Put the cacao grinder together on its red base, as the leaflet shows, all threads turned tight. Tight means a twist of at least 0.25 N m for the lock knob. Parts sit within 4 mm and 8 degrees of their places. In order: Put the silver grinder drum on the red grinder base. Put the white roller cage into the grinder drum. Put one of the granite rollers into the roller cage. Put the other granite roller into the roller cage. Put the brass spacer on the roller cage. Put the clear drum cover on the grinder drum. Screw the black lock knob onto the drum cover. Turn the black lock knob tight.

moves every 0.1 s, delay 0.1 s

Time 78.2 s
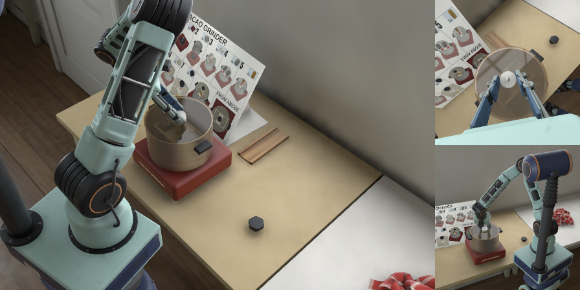C547 R472735501551585509518499402043e475617442

hold
hold
hold
R500494500
R501487499
R508479492500502502500
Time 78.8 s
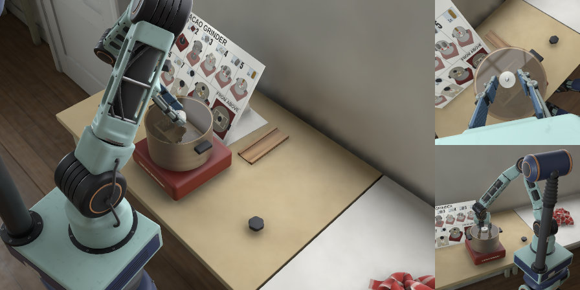C547 R472734501551585509518499402053e475616441

R516477483500505505503
R526487473500509507500e504485461
R532501466499512509505e510491464
R534512464499512510500e512495468
R533516465500512510500e513498471
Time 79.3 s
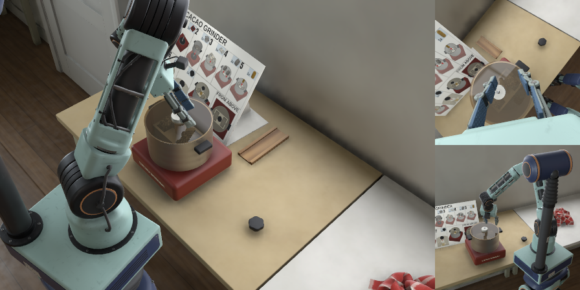C547 R483727490543590503506501400059e475609423

R532519465500511509500e516502475
R532522467500511508500e519506478
R530526468501511508500e522509481
R528528470501510508503
R527531471502510508500
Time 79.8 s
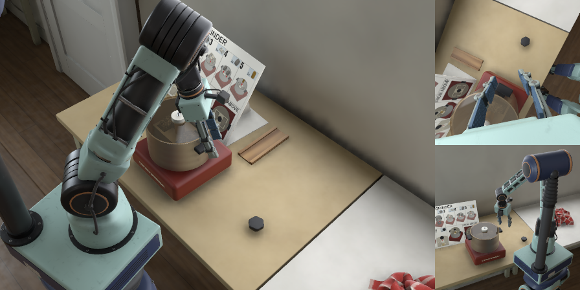C547 R501738472527596497485501401059e485611410

R527533472502509507500
R526533472502509507500
R526533474502509507500
R526534473502509507500e529527478
R526534473502509507500e527528476
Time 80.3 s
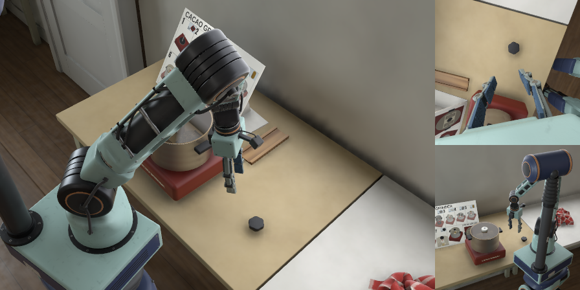C547 R516756456512599497468501405062e500621401

R524530476502509506500e522526478
R520526479502507505503e518524480
R515519485501505503500e512518485
R510512490501503502500e507511491
R504505495e503504496
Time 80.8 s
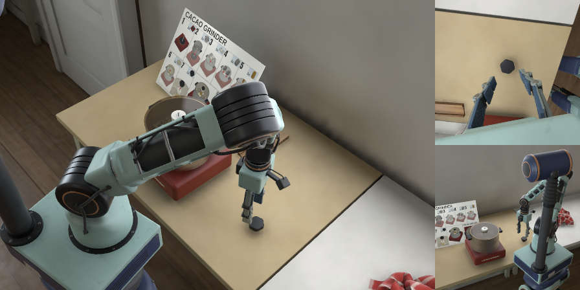C547 R527772444500600500455500411065e512635389

R501501499500501499500
hold
R500500501
hold
hold
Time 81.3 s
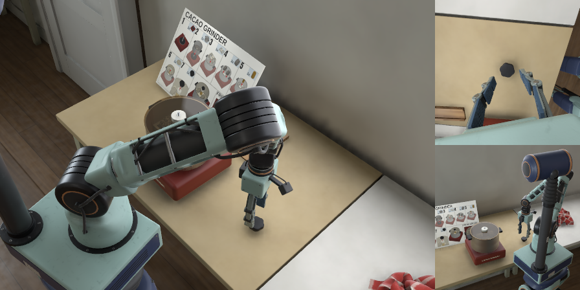C547 R529773442500600500453500412065e512636389

hold
R502505499
R503512497500500500494
R503519497
R502523497500500500490
R501520499
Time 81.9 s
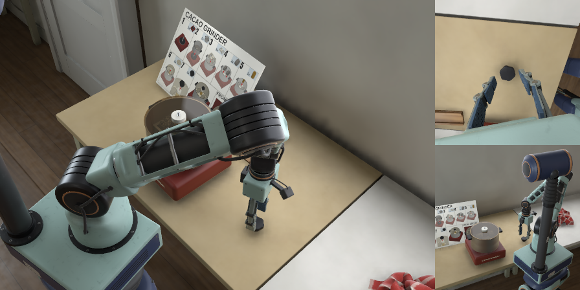C547 R530778442500600500453500412059e515639390

R501514500
R501507500
hold
hold
R499500499500500500460
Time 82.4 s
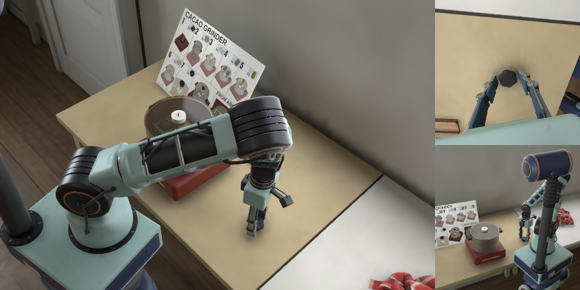C547 R530785441500600500453500412055e517643392

R500500499500500500460
R500500500500500500460
R500500500500500500460
R500500500500500500490
R500500500500500500490
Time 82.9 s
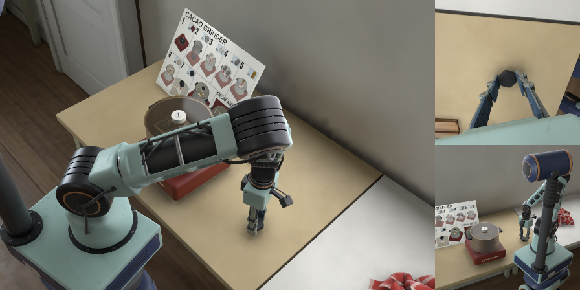C547 R530784441500600500453500412042e517643392

R500500500500500500490
hold
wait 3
R500494501
R499486501500499500500e495493493
R494475505500497500500
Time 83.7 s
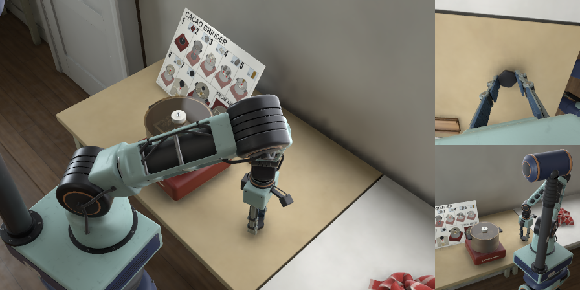C547 R530783441500600500453500412041e517643392

R490467509500494500500
R483463516500490501500
R478463521500487501500
R475464524500486501500e486482504
R473465526500485501500e487485505
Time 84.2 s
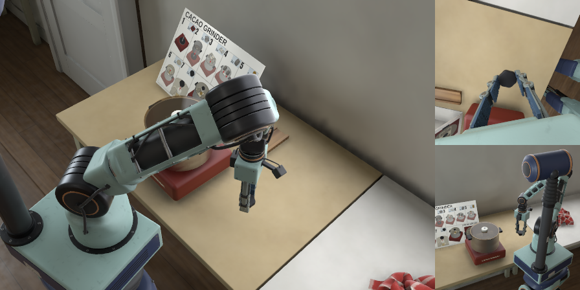C547 R522764449500600500469500405041e509631390

R473466525500484501500e488486506
R473466525500484501500e488487506
R473466526500484501500e489488506
R472466526500484501500e490490507
R472467527500484500500e492492509
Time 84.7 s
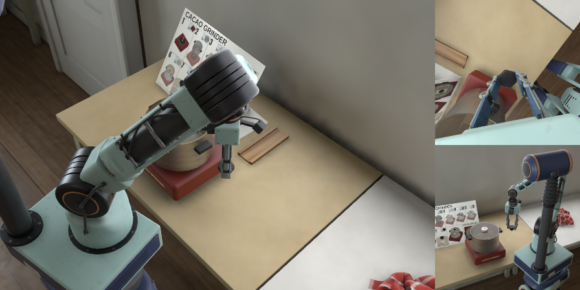C547 R507745464500600500498500400041e502623394

R472469528500484500500
R470472530500483501500
R470475530500482501500
R470479529500482501500
R470483530500483501500
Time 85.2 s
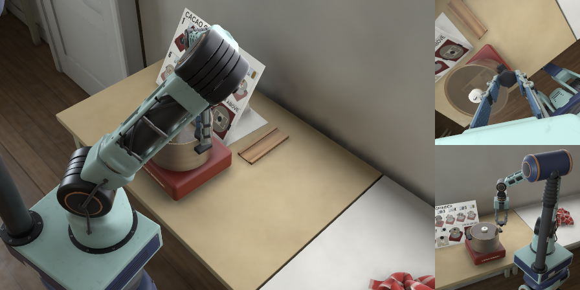C547 R490729479500600500530500405041e498619401

R470487530500483500500
R470489530500483500500
R472492527501484500500e502509526
R476495523501486501500
R482499517501490501500
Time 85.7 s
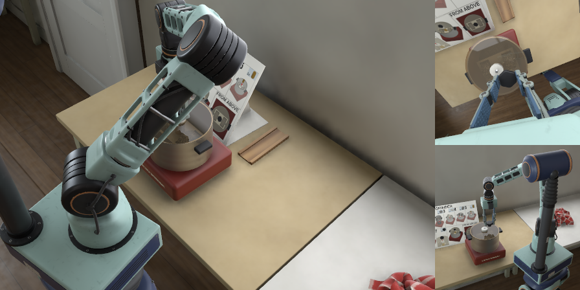C547 R474723495500600500558500419041e498622416

R489501511500493500500
R495501505
hold
hold
hold
